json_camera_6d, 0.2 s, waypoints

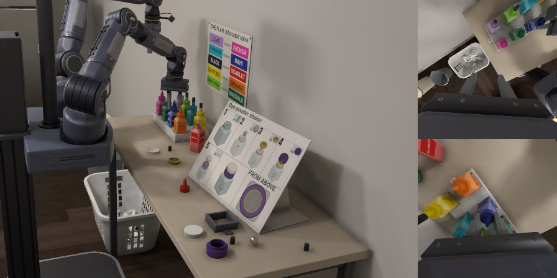R -147 -137 2081, -6 93 36, -99 -11 12, 30. L -258 -405 2226, -6 93 35, -21 33 -92, 49. Base. Camera 1582, 6 -93 -36
{"right": {"position": [-0.147, -0.137, 2.081], "rotation": [-0.149, 0.345, -0.927, -0.987, -0.108, 0.119], "gripper": 0.030}, "left": {"position": [-0.258, -0.405, 2.226], "rotation": [0.976, 0.131, -0.175, -0.210, 0.334, -0.919], "gripper": 0.049}, "base": [0.000, 0.000, 0.000]}

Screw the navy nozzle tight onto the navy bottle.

{"right": {"position": [-0.147, -0.135, 2.081], "rotation": [-0.268, 0.328, -0.906, -0.961, -0.150, 0.231], "gripper": 0.041}, "left": {"position": [-0.258, -0.405, 2.227], "rotation": [0.976, 0.131, -0.175, -0.210, 0.334, -0.919], "gripper": 0.049}, "base": [0.000, 0.000, 0.000]}
